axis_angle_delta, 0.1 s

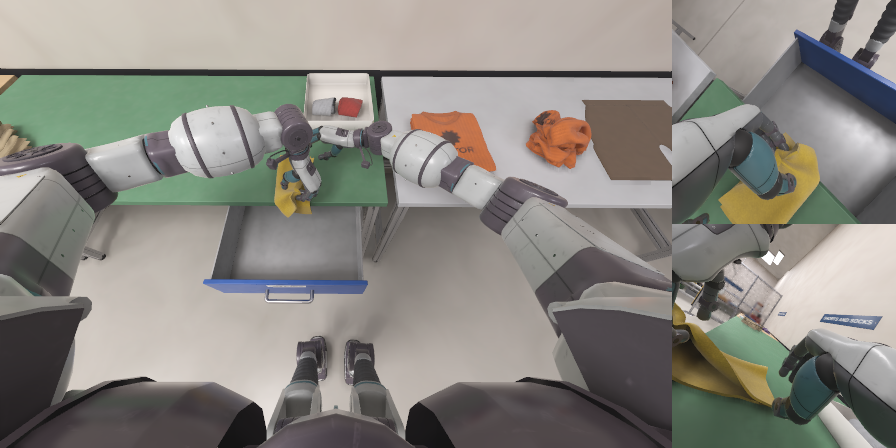R 751 78 864, 17 59 -79, 22 76 61, 38, tips 21 29 153, 30 87 154, 6 87 155. L 565 145 873, 16 55 -82, 23 78 58, 37, tips 21 -29 153, 29 -87 154, 6 -87 154. Base. Head 0 63. Camera 111 0 1514, 45 0 -89, 0 -100 0

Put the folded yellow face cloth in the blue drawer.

right position: -0.2 0.8 0.2; rotation: -0.92 0.15 0.36 3.7; gripper: 3.8; thumb: 0.0 0.0 0.0; index: 0.0 0.0 0.0; middle: 0.0 0.0 0.0
left position: 0.0 0.0 0.0; rotation: 0.60 -0.79 -0.14 0.1; gripper: 3.8; thumb: 0.0 0.0 0.0; index: 0.0 0.0 0.0; middle: 0.0 0.0 0.0
base: 0.0 0.0 0.0
